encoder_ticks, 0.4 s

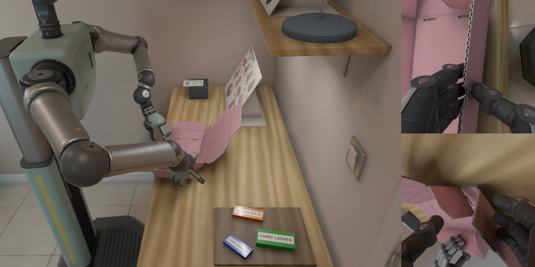R joints 84 65 -114 115 -29 9 -93, 458 -158 89, 12 65 -75, -63 -54 -56, 60, tips 0 -39 145, 23 38 147, 0 38 147, -23 43 147. L joints 54 54 -94 134 -36 -44 123, 362 65 52, 33 -43 -84, -89 15 -43, 0, tips 0 11 139, 23 -4 148, 0 -2 146, -23 0 145. Torso joints 773. Base. Camera 470 -1100 903, 4 82 -57, 100 -7 -4
3001,2784,748,3355,1717,2146,992,60,0,-39,145,23,38,147,0,38,147,-23,43,147,2659,2661,977,3574,1641,1543,3445,0,0,11,139,23,-4,148,0,-2,146,-23,0,145,773,0,0,2048

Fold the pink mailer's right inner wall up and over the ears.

2950,2711,825,3194,1658,2356,1412,88,0,-54,145,23,52,147,0,52,147,-23,60,146,2653,2656,973,3560,1649,1544,3431,0,0,-5,132,23,15,137,0,13,138,-23,13,138,772,0,0,2048
